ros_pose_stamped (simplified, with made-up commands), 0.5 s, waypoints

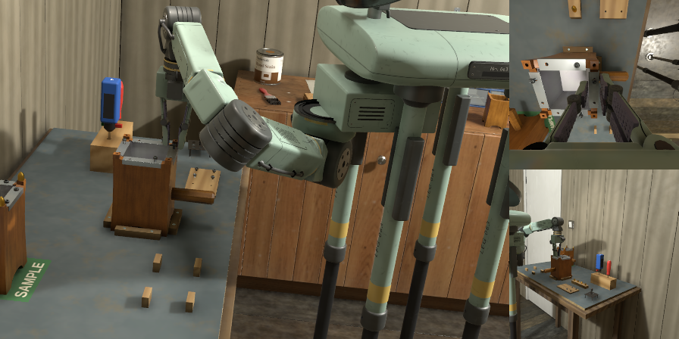R 518 -107 214, 0 0 -100, -97 26 0, 20. Base. Camera 743 1423 816, -24 -89 -39, -97 21 10
pose: {position: {x: 0.5185, y: -0.1073, z: 0.2137}, orientation: {x: -0.610, y: 0.793, z: -0.001, w: 0.000}}
gripper: {position: 0.0199}
base: {forward: 0.0000, left: 0.0000, turn_left: 0.000}

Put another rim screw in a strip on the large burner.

pose: {position: {x: 0.5015, y: -0.1454, z: 0.2283}, orientation: {x: -0.694, y: 0.720, z: -0.001, w: 0.000}}
base: {forward: -0.0001, left: 0.0000, turn_left: 0.000}
